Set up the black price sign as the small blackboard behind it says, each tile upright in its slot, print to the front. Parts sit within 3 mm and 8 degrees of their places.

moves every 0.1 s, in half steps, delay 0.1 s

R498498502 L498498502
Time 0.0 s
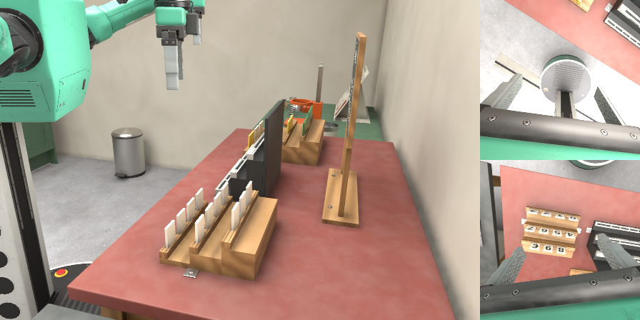C520 R469525426501600501493499600110e410486355 L466516552500600501507501400110e428474636

B505500500
B516500500
B529500499
B538500499
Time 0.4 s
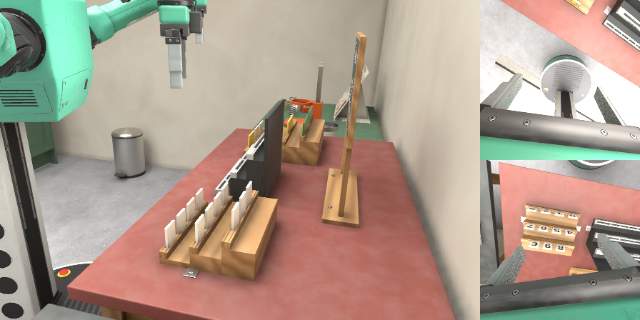C520 R472525427501600501493499600110e413486356 L470515553500600501507501400110e431474636

B539500500
B531500500
B518500500
hold
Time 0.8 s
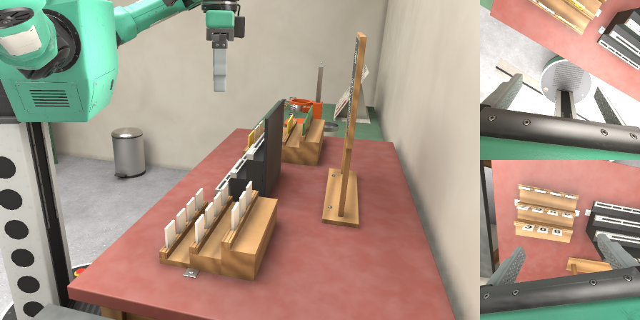C520 R490526428500600501493499600110e429486357 L488516554499600501506501400110e447474637

hold
hold
hold
hold
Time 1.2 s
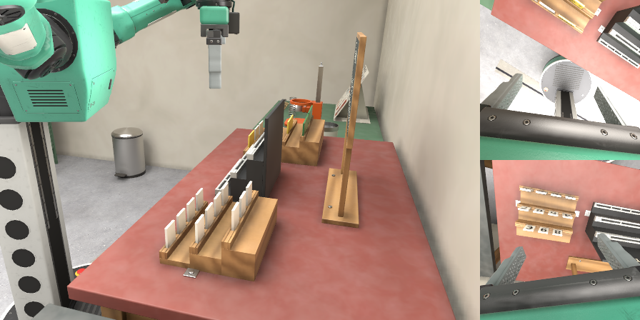C520 R488525427501600501493499600110e429486357 L485515553500600501506501400110e448474638

hold
hold
hold
hold
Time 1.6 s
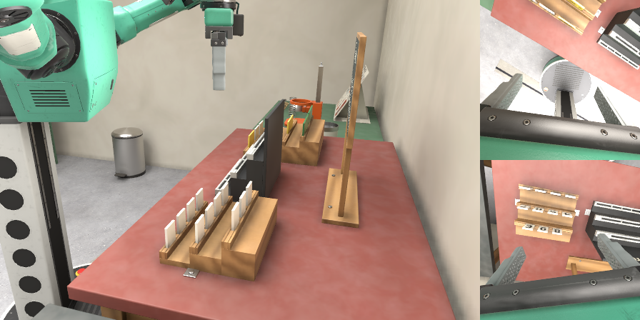C520 R489526428500600501493499600110e430486357 L486516554499600501507501400110e448474637

hold
R500506496500516500460 L506518501500486500460
R501516488500534500460 L514538501500472500460
R504524482500544500460 L522560502500462500460
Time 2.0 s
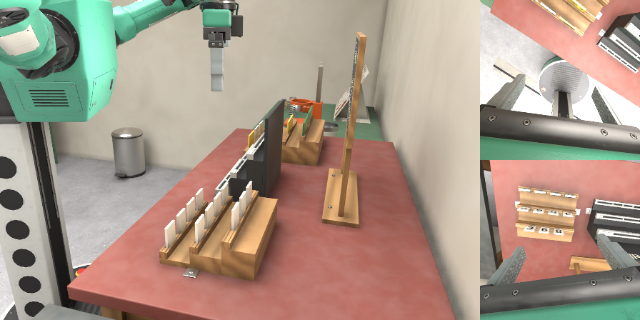C520 R489527427501600501502499600098e430487357 L487518554499600501514501401091e449474637

R506530476500548500460 L528574501500458500460
R507538470500552500460 L532586501500454500460e519528494
R507544467498556500472 L534590499498452498478e519528492
R507546463498560500500 L534592499498450498500e521532492
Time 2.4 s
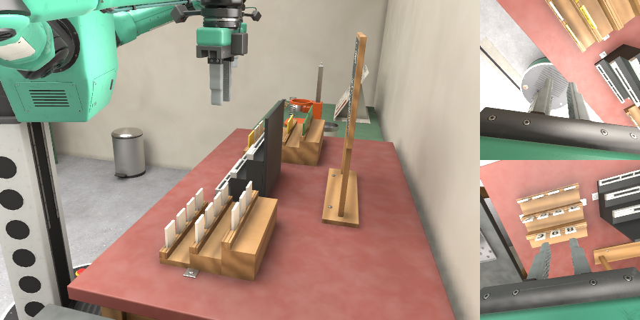C520 R491535421500600501539499592021e427491354 L494536554499600501545501411020e452480637

R509546463500560498500 L536590501500448498500
R509550465500562498500 L536590501500448500500
R509550465498564500500 L534590501500450500500
R507548465498564500500e488510495 L532592501500450498500
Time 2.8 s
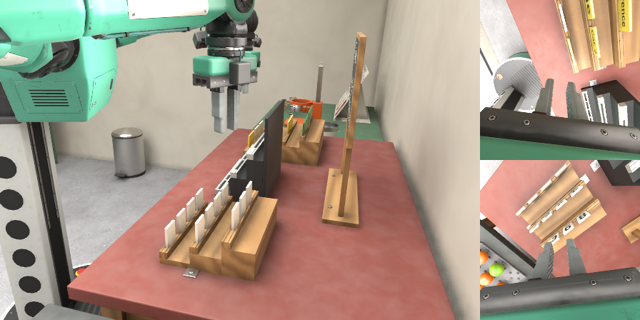C520 R494546412501600500577499564020e423496352 L502556553499600500576501435020e457487635

R507548465500562500500 L530592501498454498500
R507548467500560500500 L524588502498458498500e520538484
R507552470498560500500 L518580502500464498500
R507552472498556498500 L510560501500476498500
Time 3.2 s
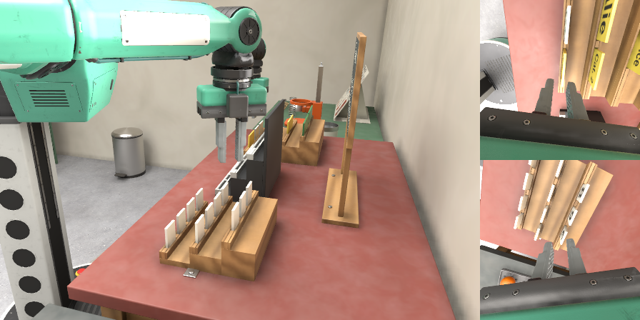C520 R496557405500600500598500522020e420500351 L509576553500600500593501464020e462496631

R504550478500552498500 L504540502498488498500
R501542484500548500500 L500518502500496500500
R501534490500542500500 L498504502500498500500
R500526496498528500500
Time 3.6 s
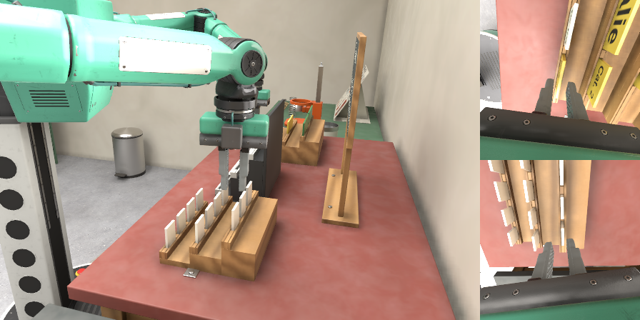C520 R497568400500600500599500483020e419503350 L510584553500600500596500473020e463501630

R498518500498516500500 L498498502
R498508502
hold
hold
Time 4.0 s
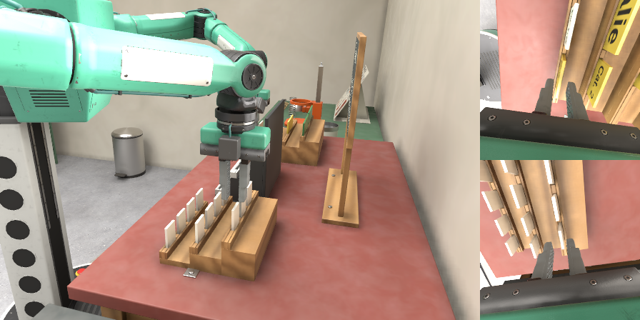C520 R498572399500600500596500473020e420504350 L510584553500600500596500473020e463501630

hold
hold
R498496502
R496494504 L498498504
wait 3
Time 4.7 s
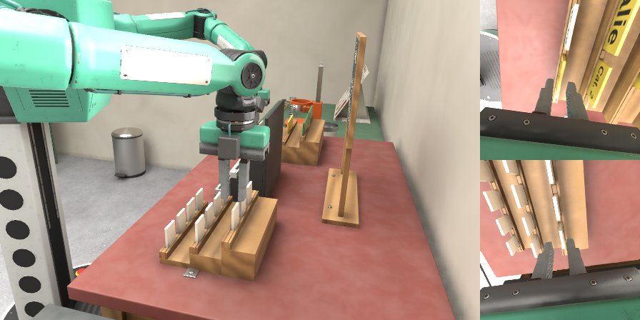C520 R497571400500600500596500473020e419504350 L510584553500600500596500473020e463501630

L498506502
L498516502500502500500
L498526502
L498528502
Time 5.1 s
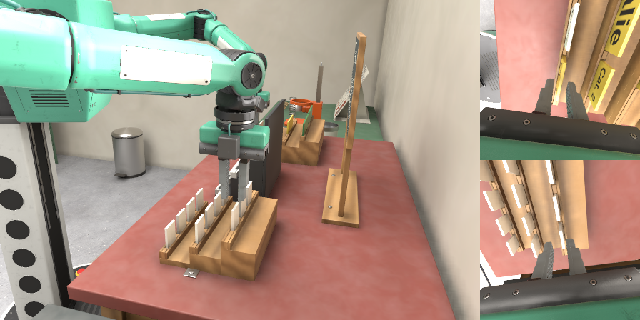C520 R497571400500600500596500473020e419504350 L510587553500600500596500472020e464502630

L498524502
L498520502
L498514500
L498508500
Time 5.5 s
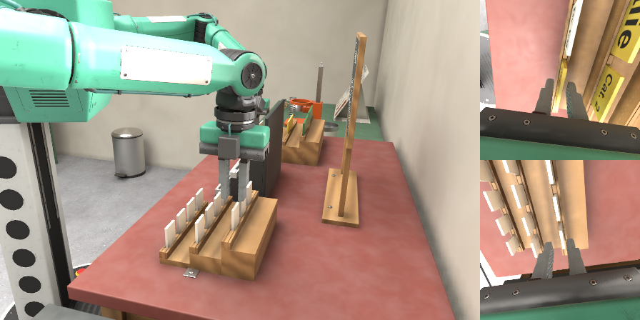C520 R497571400500600500596500473020e419504350 L510592554500600500596500472020e464505629

hold
hold
L498498504500500500480
hold
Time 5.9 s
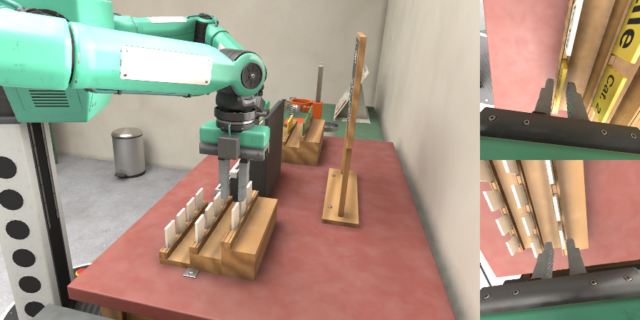C520 R497571400500600500596500473020e419504350 L510593553500600500596500472020e465506629

hold
hold
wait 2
L498496502
L498478502
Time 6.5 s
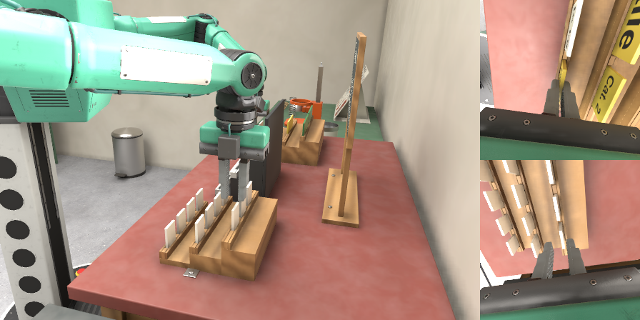C520 R497571400500600500596500473020e419504350 L510593554500600500596500472004e464506629

L496458498
L495446484
L493442467502500500500e515466473
L491448441
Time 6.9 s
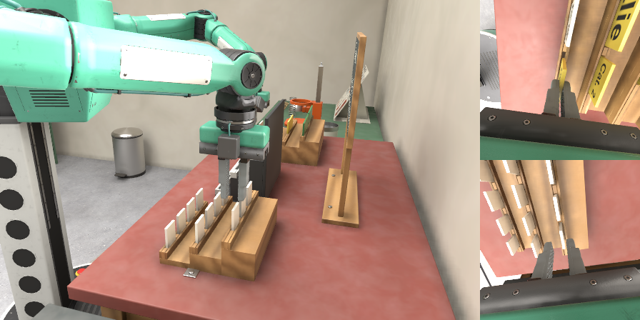C520 R497571400500600500596500473020e419504350 L509584551500600500596500472004e464502629

L487458419502500498500
L485468404502500498500
L485474398502500500500
L485480398502500500500
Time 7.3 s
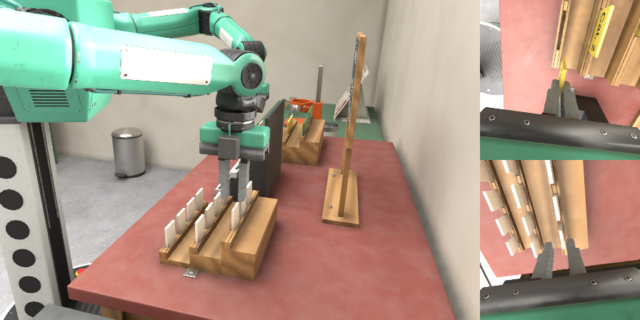C520 R497571399500600500596500473020e419503350 L507575532500600503596501472004e471497617

L483480398e532488409
R498496502 L483480400502500498500
L483480398
L483480398
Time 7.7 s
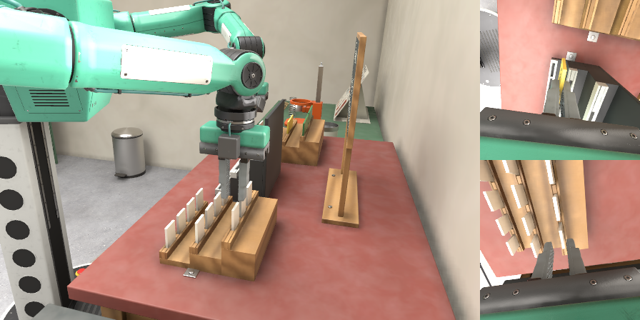C520 R497571399500600500596500473020e420503350 L504571510500600505596501472004e478494597

L485480398502500498500
L485484398
L483488398
L484500410500500498500
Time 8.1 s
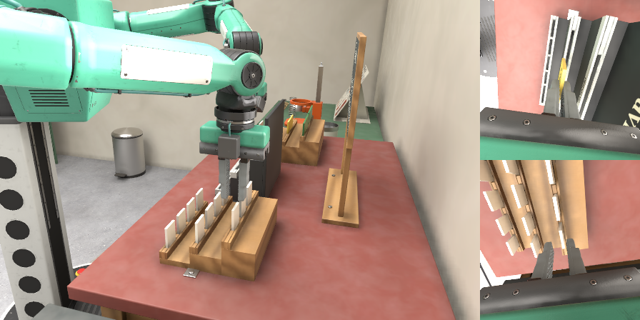C520 R497571399500600500596500473020e420503350 L502568486501600506596501472004e482493575

L487514424502500498500
L492526451
L496530478
L499518494
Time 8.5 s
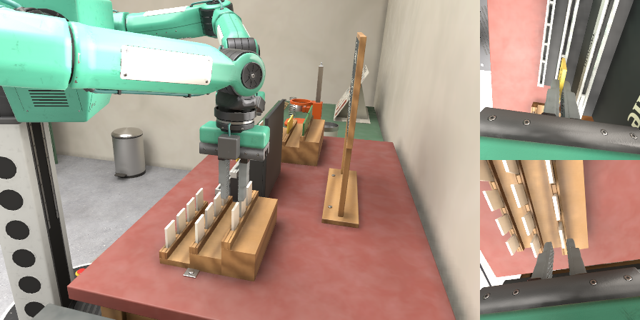C520 R497571399500600500596500473020e420503350 L500572472502600508596501472004e481496558

L496504500
hold
hold
R500508500502500498500 L498504504
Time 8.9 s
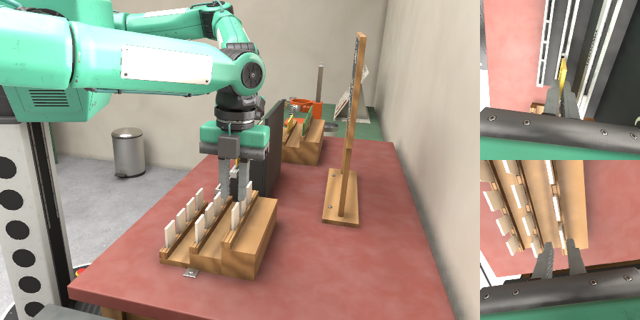C520 R497571400500600500596500473020e420503350 L499574471502600507596500472004e481498557

R502518500502502498500 L497512506
R502524502 L498514504
R502528502500500498500 L498510502
R500526502 L496504500
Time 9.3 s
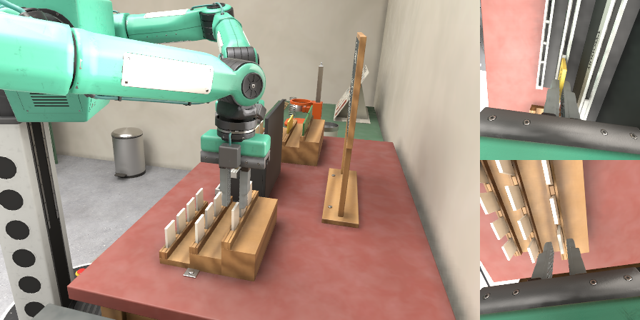C520 R498576399500600501596500472020e420504350 L499576472502600507596501472004e482499557

R496520502 L496502498
R498512502 L496502498
R498506502500500500480 L496502500
L498506502494500501500
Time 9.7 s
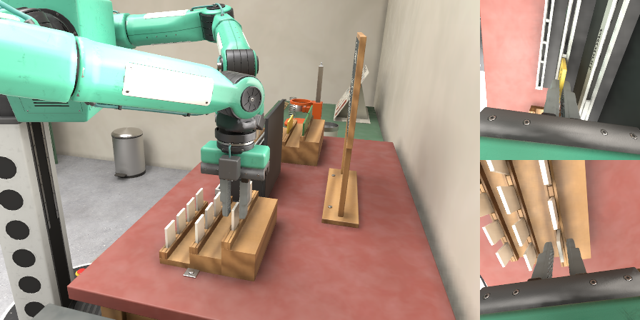C520 R498580399501600501596499472020e421505350 L499577471502600508596500472004e482500557

L498510504490500503500
R498498502 L497510506490500503500
L497510506492500503500e503510512
L498506504496500502500
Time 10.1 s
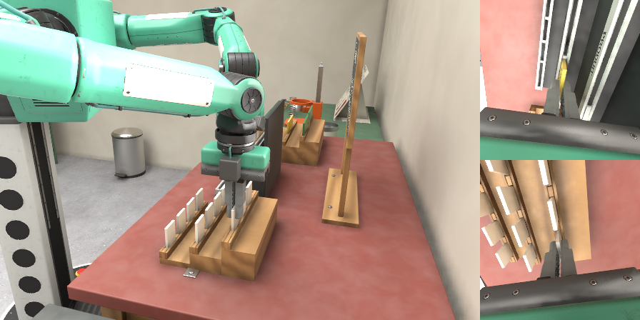C520 R498581399501600501596499472004e421505351 L499580472500600502596500472004e482502560

L498502504
hold
hold
R498476502 L498502502500500500516
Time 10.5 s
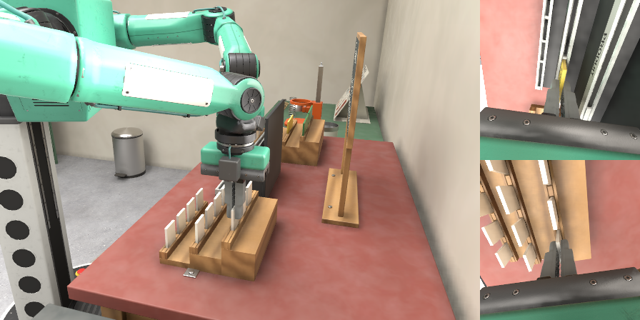C520 R498581399501600501596499472004e421504350 L499580472500600500596500472004e482502561

R496454504 L498498504
R488444517498500500500 L497480506
R479448534 L499460514
R465462557496500502500 L503456534
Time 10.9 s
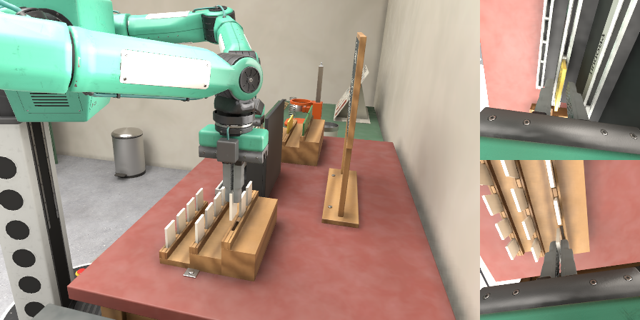C520 R497573401501600501596499472004e419504350 L499578472500600501596500472020e482501562

R453478578 L509462559
R449492592 L512476583
R453502594498500502500 L515488600
R465506599e568472528 L516498608
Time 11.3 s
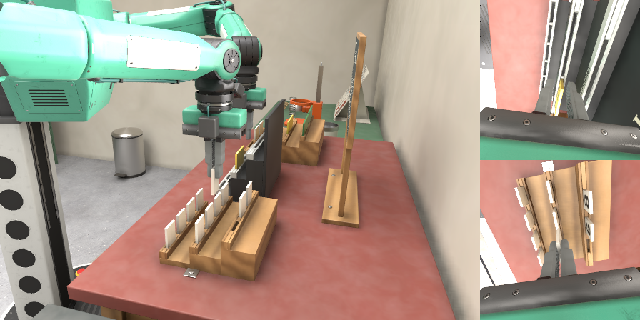C520 R487568418501600498596499472004e423502351 L502571487500600500596500472020e482496574

R478508604498500502500 L516504608
R490508608 L516504608
R502510609498500500500 L516504608e478496588
R512510608498500500500 L514504608e474496584
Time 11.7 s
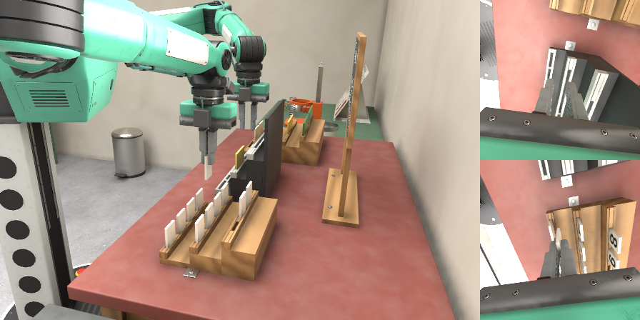C520 R483570441499600496596499472004e441496360 L506572510500600500596500472020e479496595

R520508606498500500500 L514504608e470500584
R525508605498500500500 L514504608
R527508605498500500500e589490599 L514504608
R529508605498500500500e581492604 L516504608
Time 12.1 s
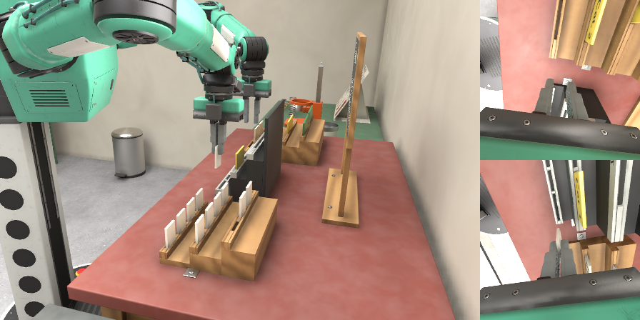C520 R488573464499600493596499472004e464491379 L509573534500600500596500472020e472496614

R529510603498500500500e571498603 L516506608
R527514603498500502500e563506602 L514508606
R527516601e555512603 L515512602
R524526589498500500500 L514522594
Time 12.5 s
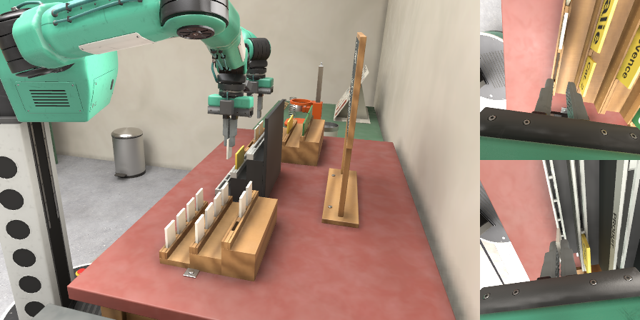C520 R494576488498600491596500472004e480490403 L513575558500600500596500472020e462497631

R520536572 L511532579
R512540545 L507536551
R506534521500500500500 L502534522
R500520504 L500520504
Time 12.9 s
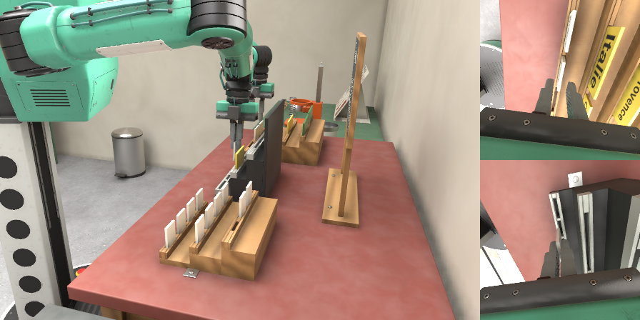C520 R498583501498599490596499472004e487495420 L515581572499600500596500472020e455501640

hold
R498500498500500498500
hold
hold
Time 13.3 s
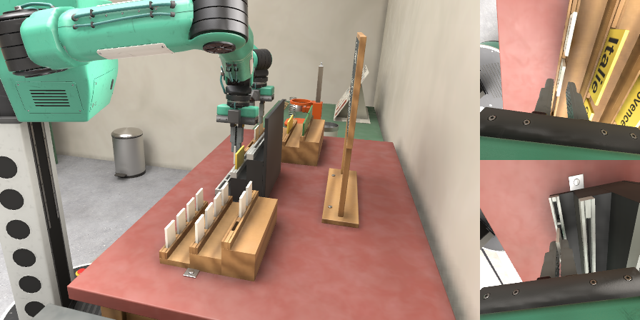C520 R498585502498599490596499472004e488497422 L515584573500600500596500472020e455503640

R498498498
hold
R498498496
R499498494 L498496496
hold
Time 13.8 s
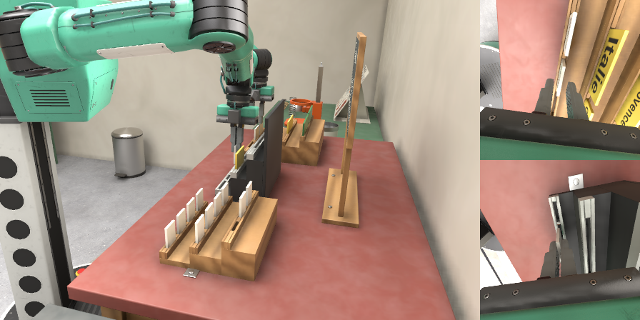C520 R498585502498599490596499472004e488497422 L515584573500600500596500472020e455503640

hold
hold
R500504500500500502500 L498508498
R500510500 L498518496500498500500
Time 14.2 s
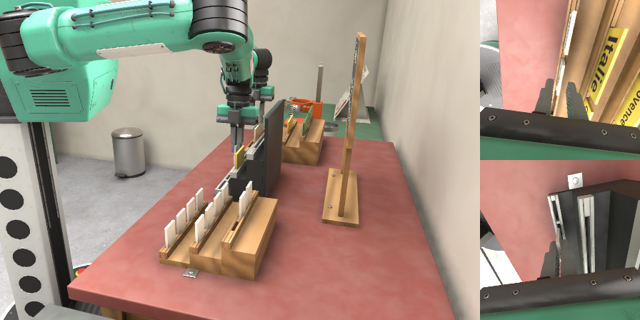C520 R498585501498599490596499472004e488497421 L515584572500600500596500472020e456502640

R500512500 L500524496
R500510500 L500526498500500500500
R500506500 L498526500
R498502502 L498520500
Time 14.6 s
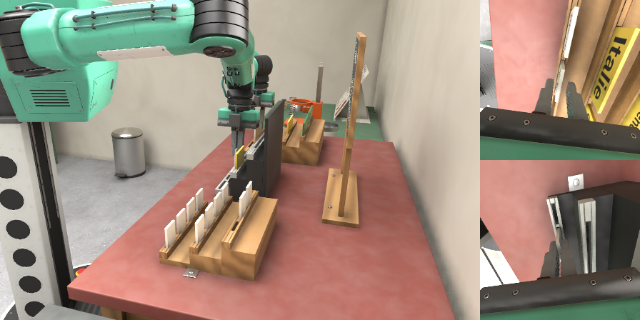C520 R499588502497599490596500472004e488499422 L515590572499600500596501473020e457505639

R498502504 L498512498
R498502502 L498506498500500500480
R498506500508500497500 L498502500
R498510496516500495500 L498500500
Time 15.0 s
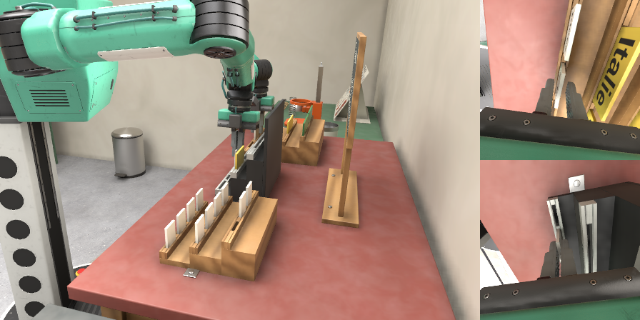C520 R499589502497599489596500472004e489499423 L516593572499600500596501472008e457507638

R497512494518500496500
R496510496514500497500
R496504498
R498500498502500498500
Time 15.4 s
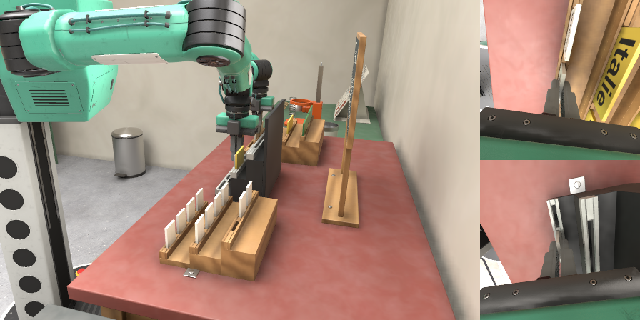C520 R499591501500600501596501472004e487502416 L515593572499600500596501472004e457507638

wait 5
L498500500
hold
hold
R498500500500500500516
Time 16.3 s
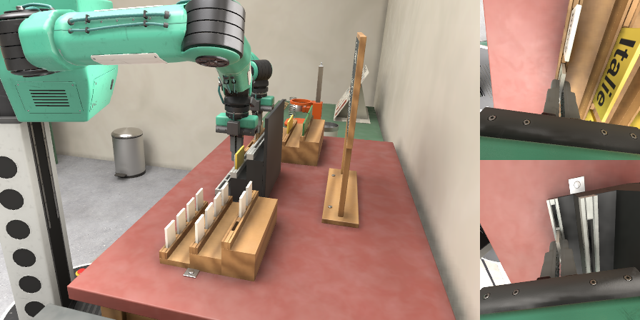C520 R499591501500600501596500472004e487502415 L515593572499600500596501473004e457507638

hold
hold
R498498498
R498486498 L498488500e505490494
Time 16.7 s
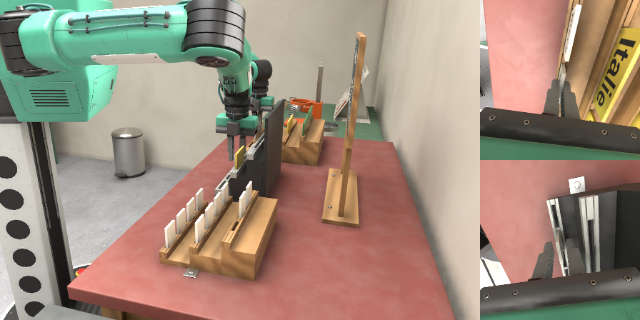C520 R499592501500600501596500472020e487502415 L515593572499600500596501473004e457507638

R498468496 L498468500
R495452488 L493450489
R490442473 L484446474502500498500
R484442452e474464451 L474452451
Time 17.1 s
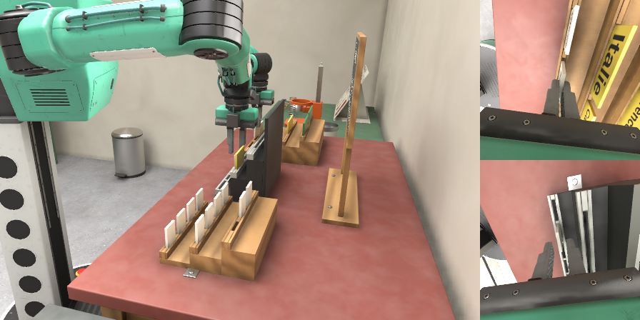C520 R498586500500600501596500472020e486499413 L515587571499600500596501473004e456503639

R478450432e465470439 L465464426502500500500
R476462415e455478422 L456478410504500500500
R473472405 L455488403
R473478401 L455494403502500500500
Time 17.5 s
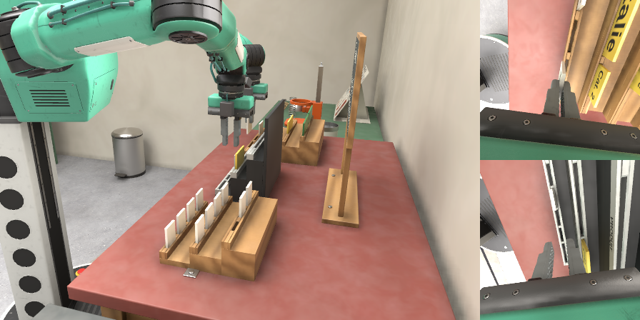C520 R494575483501600502596500472020e478492398 L507579554500600503596501472004e461499633

R479480400 L453496403502500500500e542490432
R487482398498500500500 L455496401502500498500
R493482397 L461496398502500498500
R501482398e420508426 L465498398
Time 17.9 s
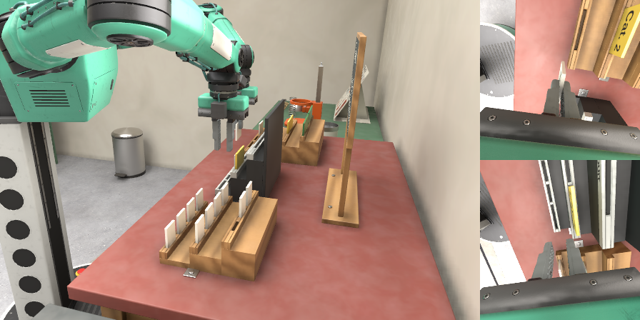C520 R490571461501600501596500472020e463492378 L498579533501600505596500473004e470497618

R509484398e423508439 L469498397502500500500
R515484399e427512447 L473498397
R521484402 L477498396
R525486404 L481496396502500498500
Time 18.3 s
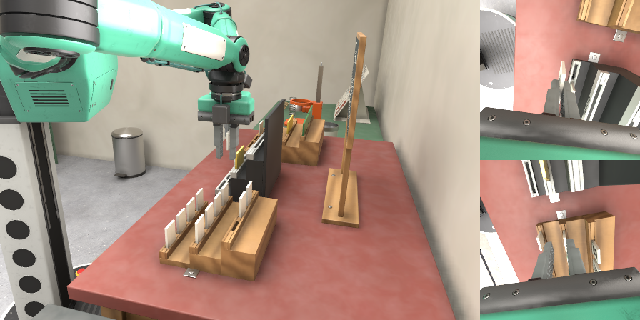C520 R493567438501600502596500472020e445495363 L492578509501600506596501473004e479497598

R527490404 L485496398
R524498410 L487498396
R521510422 L489502397502502498500
R515522443 L491512405
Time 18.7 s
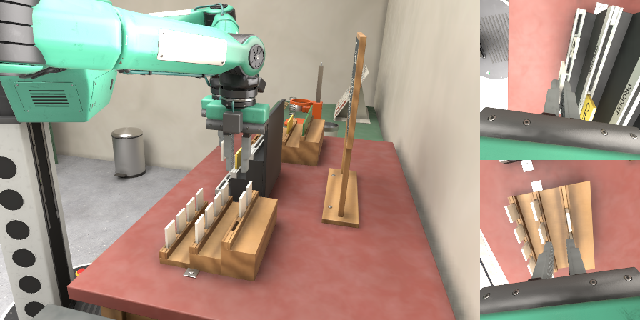C520 R499566418501600502596500472020e432499355 L489578486501600508596501473004e482499575

R509528467e494502497 L492522415
R503522488 L494530439500500500500
R500508500 L495534467
L497526488500500498500
